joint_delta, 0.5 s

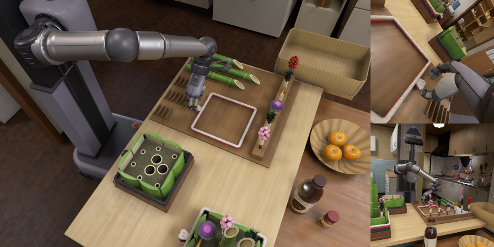R joints 103 -2 49 65 106 94 -25, 521 -27 52, 0 0 -100, -14 -99 0, 36, tips 12 15 104, 20 63 105, 5 63 105, -8 34 55. Torso joints 738. Base. Camera 720 -624 851, -22 52 -83, 94 33 -4

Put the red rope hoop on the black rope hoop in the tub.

R468493487483488479504500t500500500i500500500m500500500r500500500 B500500500
